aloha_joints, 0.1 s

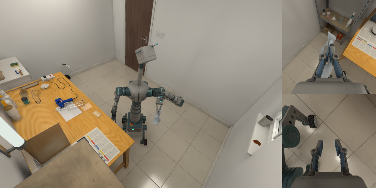R joints -41 5 12 87 -131 17 -46, 63 -334 352, 42 -1 -91, 1 -100 1, 38. L joints 116 42 -55 114 -106 101 55, 515 165 1208, 78 -15 -61, -19 -98 0, 3. Torso joints 229. Base. Camera 1312 -131 2193, -73 10 -68, 6 99 9
[2.033, 0.728, -0.966, 1.985, -1.843, 1.764, 0.961, 0.03, -0.723, 0.084, 0.206, 1.511, -2.295, 0.296, -0.804, 0.39, 0.229, 0.000, 0.000, 0.000]

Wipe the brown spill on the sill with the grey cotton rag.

[2.032, 0.729, -0.967, 1.983, -1.845, 1.763, 0.960, 0.06, -0.723, 0.084, 0.207, 1.512, -2.296, 0.298, -0.803, 0.39, 0.229, 0.002, 0.002, 0.004]
